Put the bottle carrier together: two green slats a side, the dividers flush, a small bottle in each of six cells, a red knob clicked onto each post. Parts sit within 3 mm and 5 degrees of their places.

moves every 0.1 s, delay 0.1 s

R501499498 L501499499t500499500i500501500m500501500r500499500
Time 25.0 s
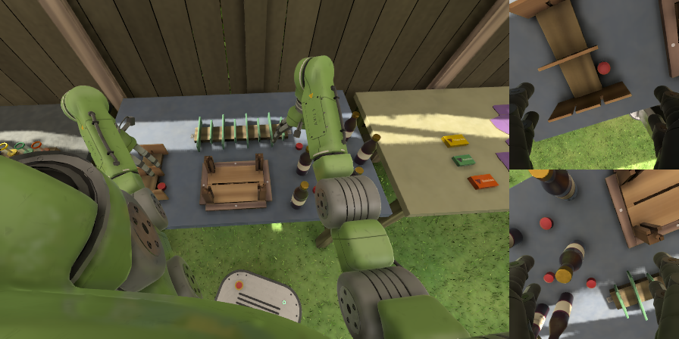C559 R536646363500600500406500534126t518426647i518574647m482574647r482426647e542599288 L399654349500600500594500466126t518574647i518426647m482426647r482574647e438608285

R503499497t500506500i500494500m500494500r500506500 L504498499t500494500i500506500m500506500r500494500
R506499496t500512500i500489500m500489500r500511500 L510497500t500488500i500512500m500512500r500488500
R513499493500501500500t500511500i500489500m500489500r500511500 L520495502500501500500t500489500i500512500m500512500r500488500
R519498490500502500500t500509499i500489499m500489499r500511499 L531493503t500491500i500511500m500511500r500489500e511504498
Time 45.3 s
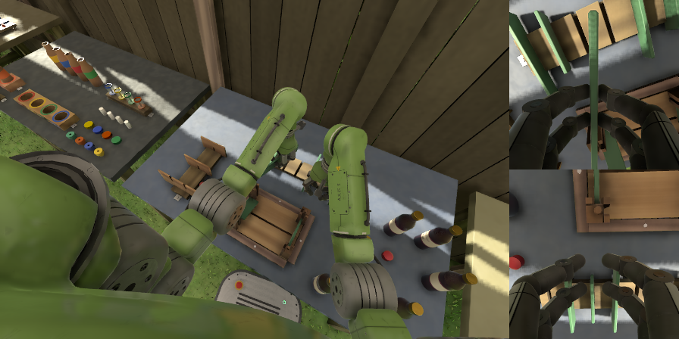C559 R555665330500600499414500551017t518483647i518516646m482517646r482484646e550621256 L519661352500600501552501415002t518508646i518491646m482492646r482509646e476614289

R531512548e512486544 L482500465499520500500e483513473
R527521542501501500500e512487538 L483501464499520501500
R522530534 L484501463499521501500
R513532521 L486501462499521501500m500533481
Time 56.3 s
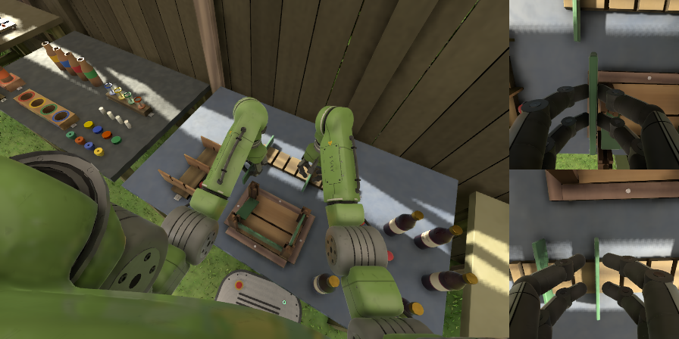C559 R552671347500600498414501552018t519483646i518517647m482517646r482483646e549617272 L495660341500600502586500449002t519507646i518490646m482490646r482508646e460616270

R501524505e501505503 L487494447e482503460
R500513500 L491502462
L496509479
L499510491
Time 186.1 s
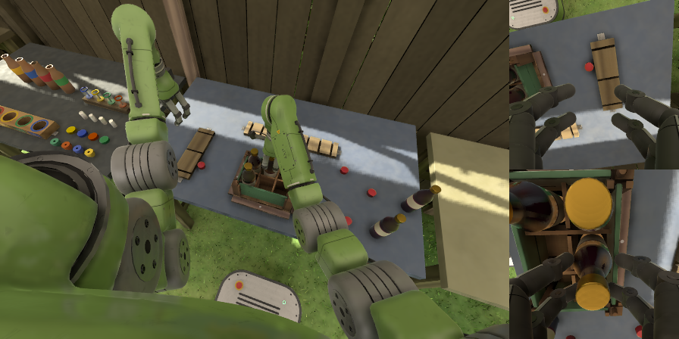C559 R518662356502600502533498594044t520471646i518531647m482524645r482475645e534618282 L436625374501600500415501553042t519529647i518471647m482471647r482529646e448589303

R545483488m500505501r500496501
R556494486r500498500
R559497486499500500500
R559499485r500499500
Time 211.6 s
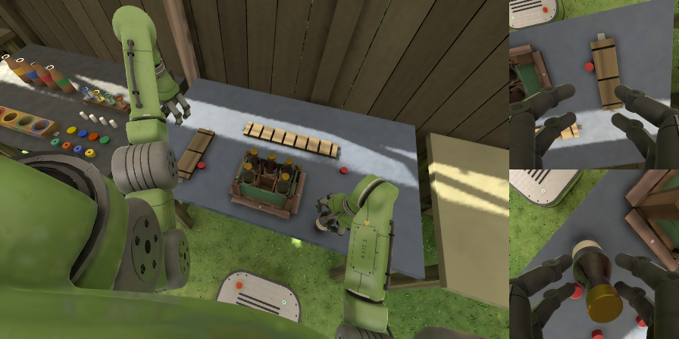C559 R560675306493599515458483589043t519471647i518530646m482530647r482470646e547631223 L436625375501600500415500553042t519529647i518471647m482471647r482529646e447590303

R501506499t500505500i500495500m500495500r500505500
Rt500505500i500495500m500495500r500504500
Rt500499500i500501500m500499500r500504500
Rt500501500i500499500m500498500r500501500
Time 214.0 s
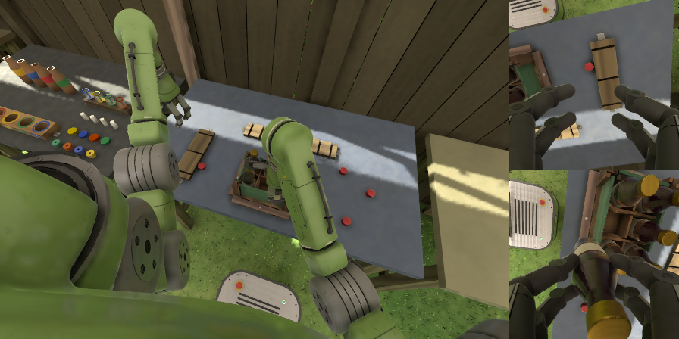C559 R513644326504599514519485597031t519477646i518524646m482523646r482477646e536618254 L436626375501600500415500553042t519529647i518471647m482471647r482529646e448592303

R486498546501514501500
R495502535501510501500
R500505520501505501500
R502504507
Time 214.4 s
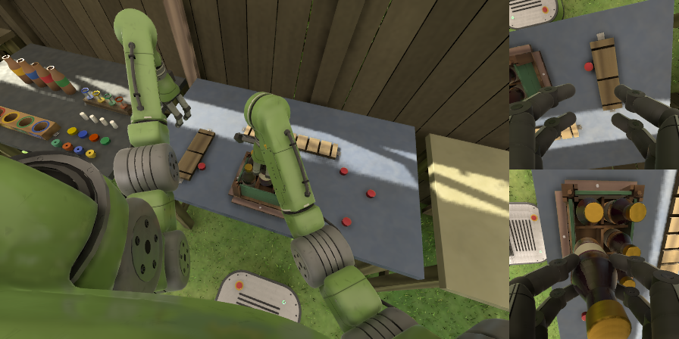C559 R509645340506599513533486593031t519477646i518524646m482523646r482477646e531617267 L436627374501600500415501553042t519529647i518471647m482471647r482529646e448591302

hold
hold
R501498499501500500500
R501499499
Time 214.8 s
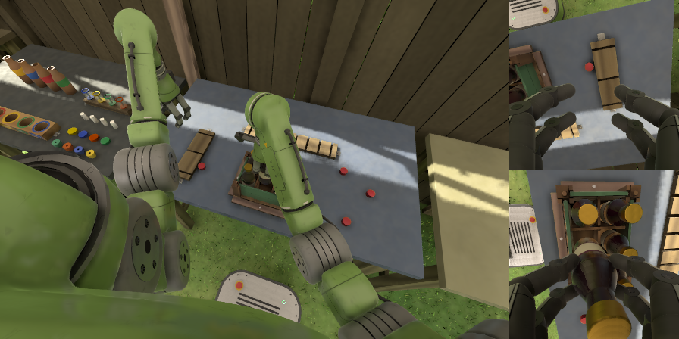C559 R509646341505599514533485593031t519477646i518524646m482523646r482477646e531618268 L436626374501600500415500553042t519529647i518471647m482471647r482529646e448591303

hold
R501500499
R501504499
R501511498
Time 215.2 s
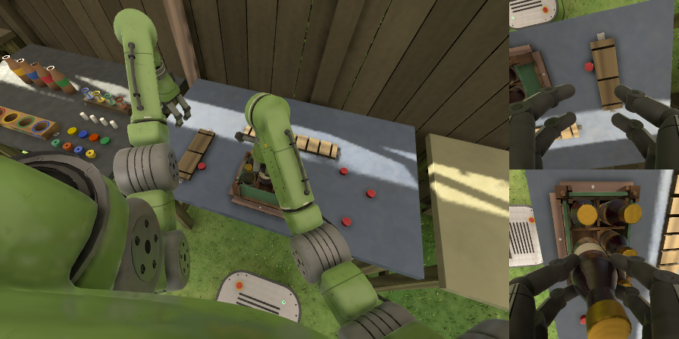C559 R509647341506599514533485593031t519477646i518524646m482523646r482477646e531619268 L436626374501600500415501553042t519529647i518471647m482471647r482529646e448591303

R501521498500500501500
R501529499
R501536499
R501539499
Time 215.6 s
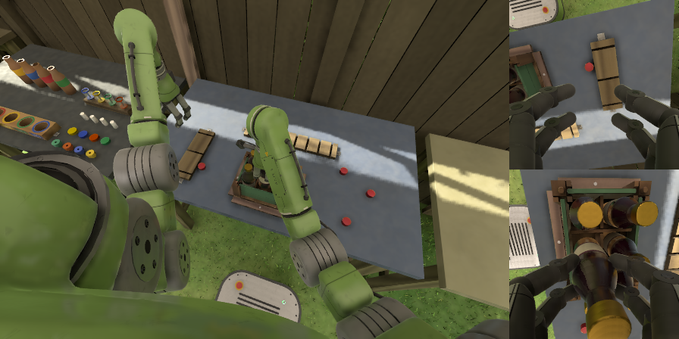C559 R509659341505599513533486593031t519477646i518524646m482523646r482477646e532627266 L436626374501600500415501553042t519529647i518471647m482471647r482529646e448591303

R501538498
R501532498
R501523498
R500514498t499518493i501475491m501476491r501525490
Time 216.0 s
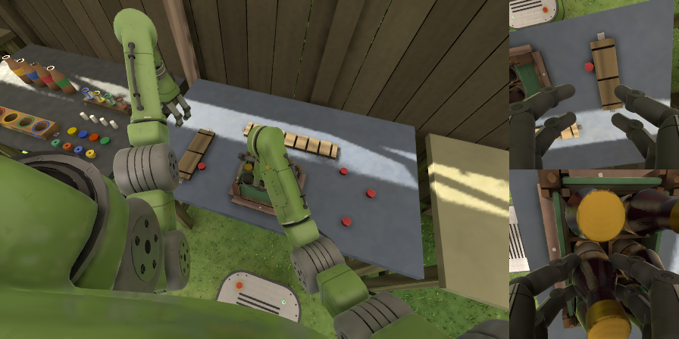C559 R510673341505599513533486593031t519477646i518524646m482523646r482477646e533632263 L436626374501600500415501553042t519529647i518471647m482471647r482529646e448591303

R500506498t500506498i500491498m500491498r500509497
Rt500499500i500501500m500501500r500499500
Rt500499500i500501500m500501500r500499500
Rt500499500i500502500m500501500r500499500
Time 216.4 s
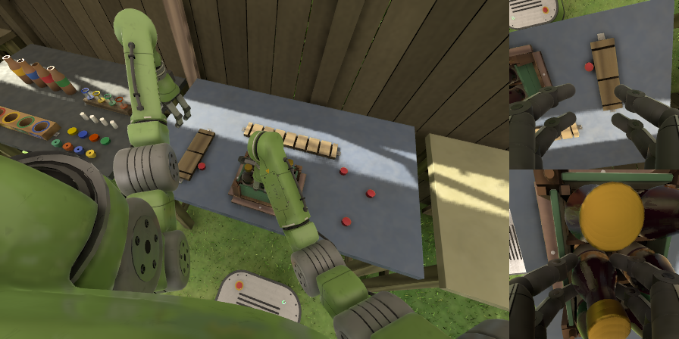C559 R509675341505599514533485593035t519475647i518526646m482525647r482475646e533633263 L436626374501600500415501553042t519529647i518471647m482471647r482529646e448591303

R501499499t500498500i500502500m500502500r500499500
Rr500498500
Rt500498500i500502500
Ri500500499
hold
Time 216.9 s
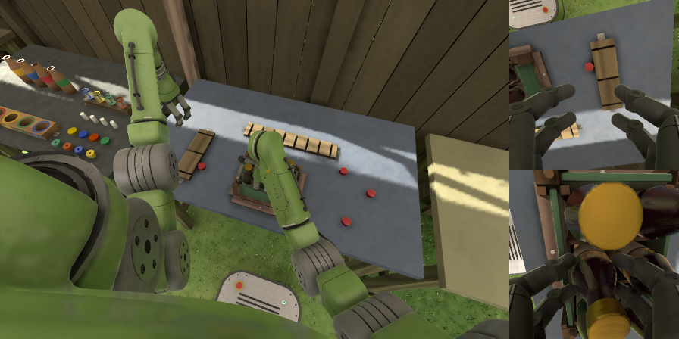C559 R510675341505599514533485593040t519472647i518528646m482528647r482472646e533633263 L436626374501600500415501553042t519529647i518471647m482471647r482529646e448591303

Rt499500500i500499500m500501500r500499500
Rt499500500i500501501
Rt499499500m500501500
Rm500501500
hold
hold
R501499498
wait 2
R501499499
hold
R501495499
R501487499
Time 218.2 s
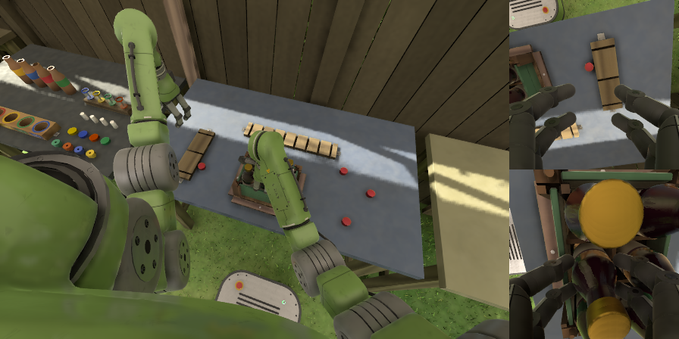C559 R510674341505599514533485593041t518471647i518529647m482528647r482472646e533633263 L436626374501600500415501553042t519529647i518471647m482471647r482529646e448591303

R500475499m500501500r500499500
R501463499
R501453498
R501447498499500500500
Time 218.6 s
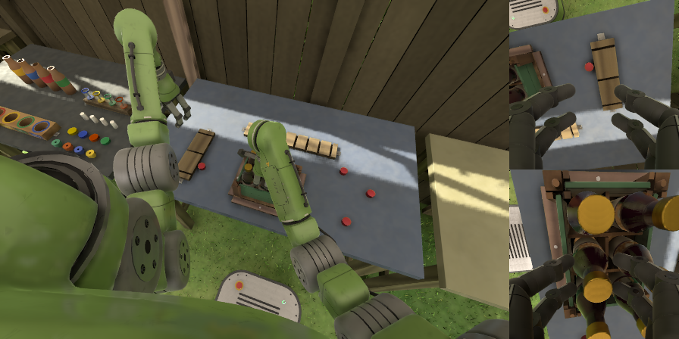C559 R510660341505599514533485593041t518471647i518529647m482529647r482471647e532628266 L436626374501600500415501553042t519529647i518471647m482471647r482529646e448591303

R511452499499498500500
R529466499498494500500
R545486498498491500500
R553500498498489500500
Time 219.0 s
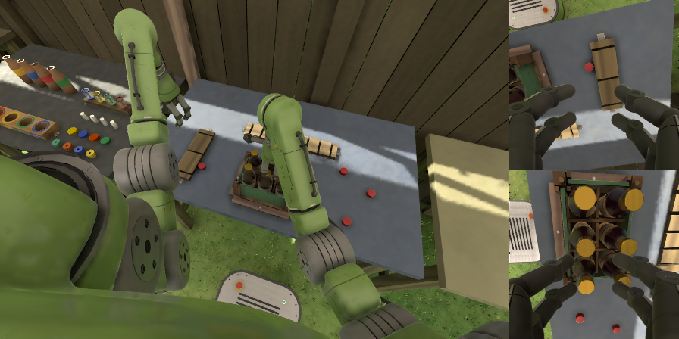C559 R520646341503599513526487596041t518471647i518529647m482529647r482471647e537620267 L436627374501600500415501553042t519529647i518471647m482471647r482529646e448591303

R556509499498488500500
R556512499498488500500
R556512499498489500500
R555512498498489500500
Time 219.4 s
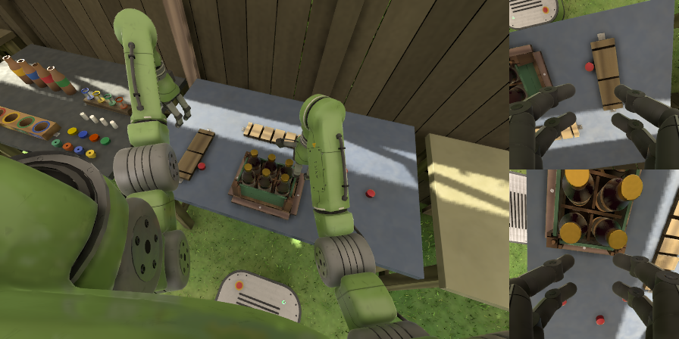C559 R542651340500599510510490599041t518471647i518529647m482529647r482471647e546622264 L436626374501600500415501553042t519529647i518471647m482471647r482529646e447591303

R555511498498488499500
R556512498498488499500
R556511499498489499500
R556512499498489499500
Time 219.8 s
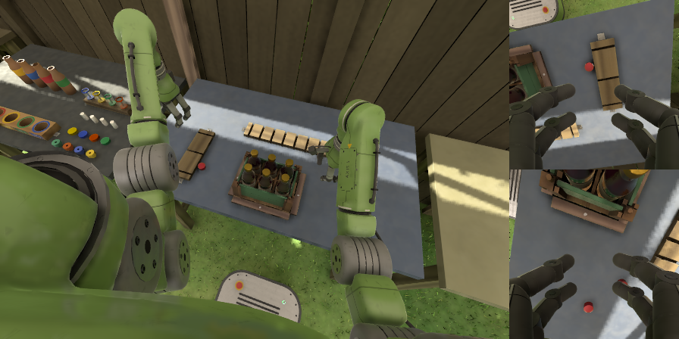C559 R565656340499600507493493600041t518471647i518529647m482529647r482471647e554623265 L436626374501600500415501553042t519529647i518471647m482471647r482529646e447591303

R556511498498488499500
R556512498498488499500
R555511498498489499500
R555512498498489499500
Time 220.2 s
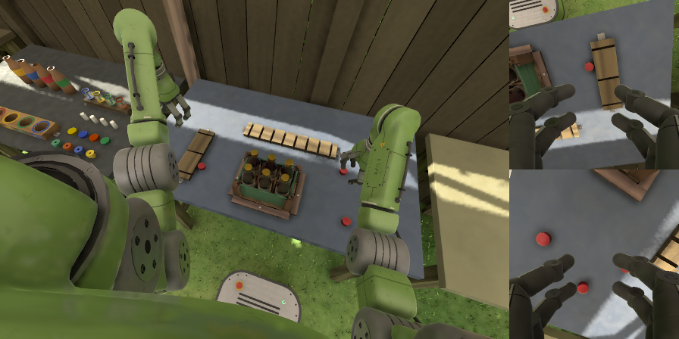C559 R588661339499600503477496597041t518471647i518529647m482529647r482471647e563621267 L436626374501600500415501553042t519529647i518471647m482471647r482529646e447591303

R555512499499488499500
R555512499499488499500
R549519498499490498500
R538532498499492498500
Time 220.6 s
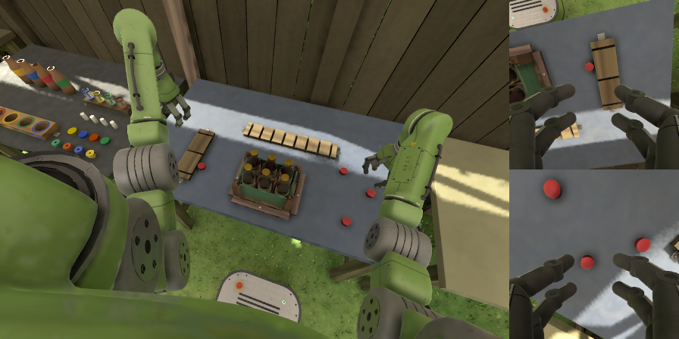C559 R610667338499600501461499592041t518471647i518529647m482529647r482471647e573619271 L436626374501600500415500553042t519529647i518471647m482471647r482529646e447591303

R523544499500495499500
R510549499
R502544499
R499533499
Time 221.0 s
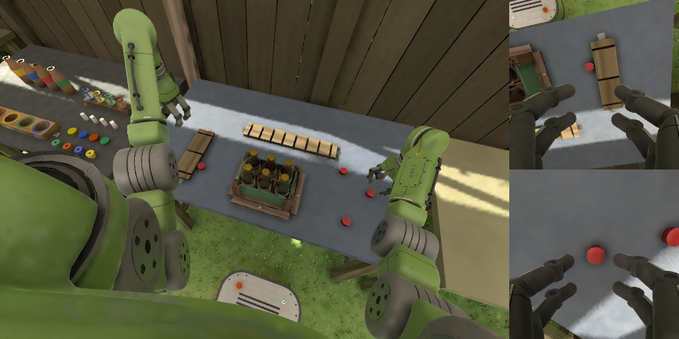C559 R616686338499600500457500590041t518471647i518529647m482529647r482471647e576622272 L436626374501600500415500553042t519529647i518471647m482471647r482529646e447591303

R498519499
Re500486503
Re501484503
Re501484504
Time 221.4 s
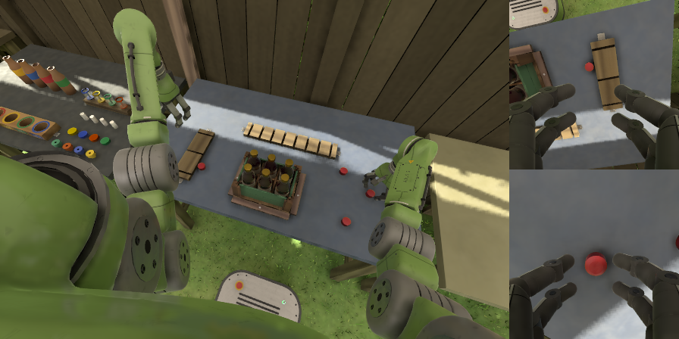C559 R616691338500600500457500590041t518471647i518529647m482529647r482471647e576623271 L436626374501600500415500553042t519529647i518471647m482471647r482529646e447591303

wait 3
Re501482505
R499499500
hold
hold
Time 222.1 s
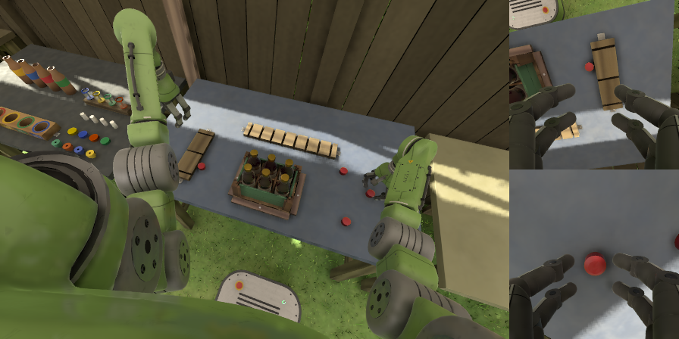C559 R616691338500600500457500590041t518471647i518529647m482529647r482471647e576623271 L436626374501600500415500553042t519529647i518471647m482471647r482529646e447591303

hold
R496504497
R493510496
R492517495
R493519497t500503500i500497500m500497500r500503500
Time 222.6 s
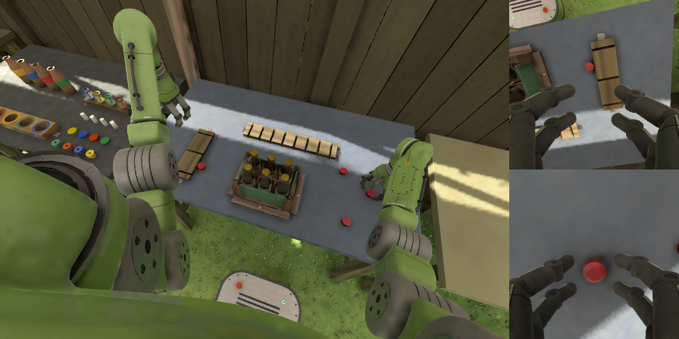C559 R614695337500600500457500590041t518471647i518529647m482529647r482471647e575625271 L436626374501600500415500553042t519529647i518471647m482471647r482529646e447591303

R496518497t500505500i500495500m500495500r500505500
R499513499t500505500i500495500m500495500
R500507499500500500500t500505500i500495500m500495500r500505500
Rt500503499i500496499m500496499r500504499
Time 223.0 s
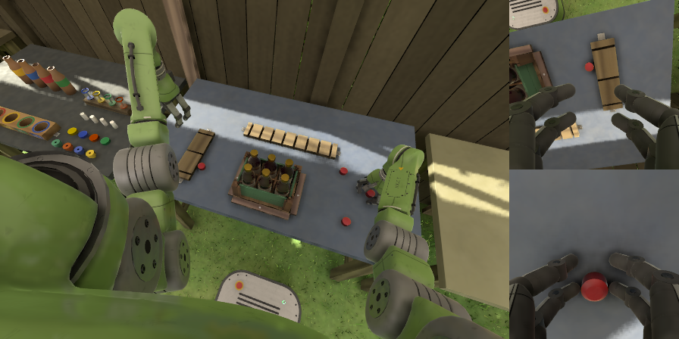C559 R613701337500600500457500590031t518477647i518524647m482524647r482476646e574626271 L436626374501600500415500553042t519529647i518471647m482471647r482529646e447591303

Rt500510497i500486496m500486496r500514496
Rt500501500i500498500m500498500r500502500
R500497498t500506498i500491497m500490497r500510497
R500490499t500496502i500506502m500500501r500500501
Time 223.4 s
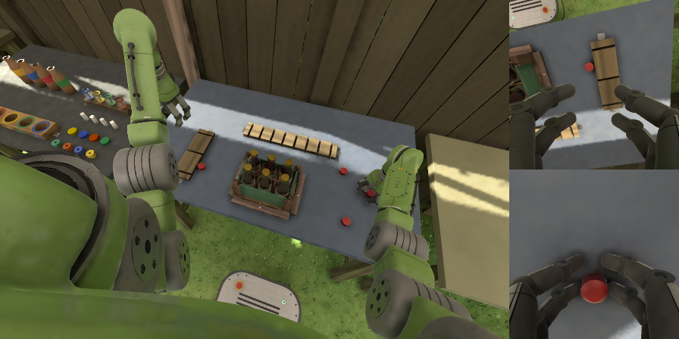C559 R613700337500600500457500590019t518482645i518516645m482522646r482478646e574626271 L436626374501600500415500553042t519529647i518471647m482471647r482529646e447591303

R500481499
R497466500r500501501
R494455498m500498500
R488447499
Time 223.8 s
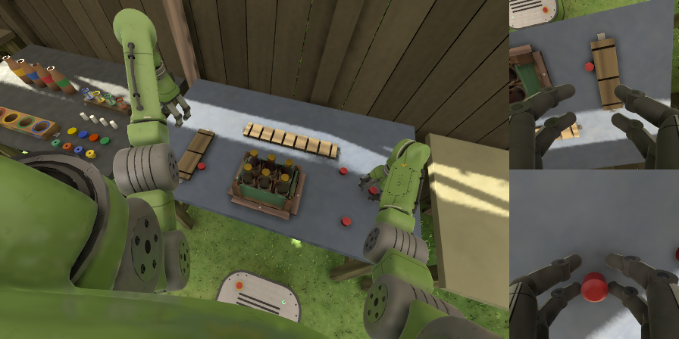C559 R611688337500600501457500590026t518479647i518521647m482523647r482478647e573625269 L436626374501600500415500553042t519529647i518471647m482471647r482529646e447591303

R482447499499500500500
R474450499m500497499r500502499
R466454499r500503499
R458460499
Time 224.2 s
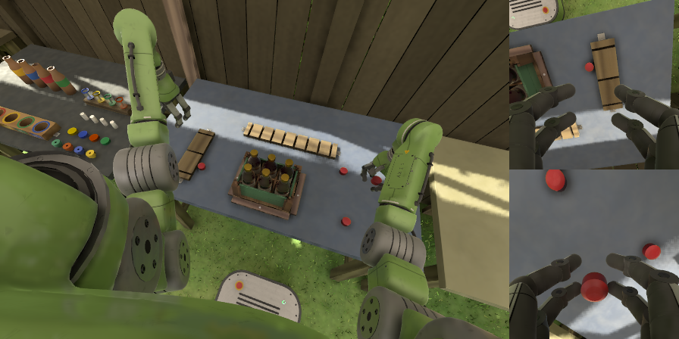C559 R602668337501600500457500590026t518479647i518521647m482522647r482478647e569622269 L436626374501600500415500553042t519529647i518471647m482471647r482529646e447591303

R453467499m500497499r500503499
R449474499
R446479499
R445484499r500503499
